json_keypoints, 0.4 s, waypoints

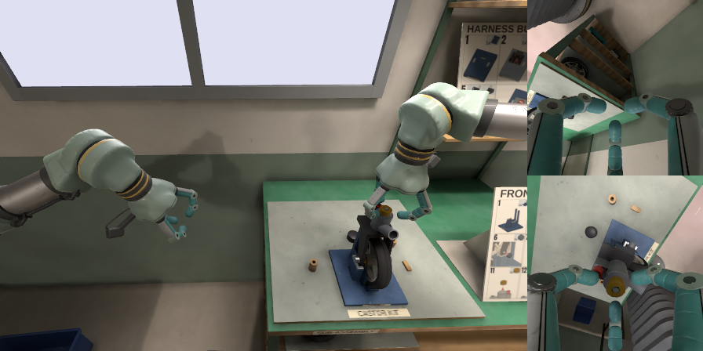R 495 -251 238, 2 0 -100, -100 1 -2, 48, tips 0 -32 133, 28 15 133, -27 16 132. L 465 219 203, 27 -28 -92, 21 95 -23, 28, tips 0 22 133, 19 -11 133, -19 -11 132. Base. Camera 113 6 613, 80 5 -60, 6 -100 0
{"right": {"points": [492.7, -251.0, 358.5, 529.0, -251.4, 239.1, 461.1, -250.8, 237.8], "thumb": [0.0, -32.2, 132.6], "index": [27.9, 15.2, 132.6], "middle": [-27.5, 16.1, 132.5]}, "left": {"points": [432.6, 252.9, 313.3, 469.9, 242.3, 197.3, 459.8, 196.6, 208.2], "thumb": [0.0, 22.3, 132.6], "index": [18.8, -10.7, 132.6], "middle": [-19.3, -11.1, 132.4]}, "base": [0.0, 0.0, 0.000]}

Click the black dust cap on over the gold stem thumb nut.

{"right": {"points": [503.3, -249.2, 386.1, 537.9, -245.3, 266.3, 469.4, -247.1, 266.1], "index": [28.1, 15.5, 132.8], "middle": [-27.8, 16.2, 132.4]}, "left": {"points": [432.7, 252.9, 313.3, 470.0, 242.4, 197.2, 459.9, 196.5, 208.1], "thumb": [0.0, 22.7, 132.5], "index": [18.9, -10.8, 132.5], "middle": [-19.3, -11.5, 132.1]}, "base": [-0.1, -0.1, 0.000]}
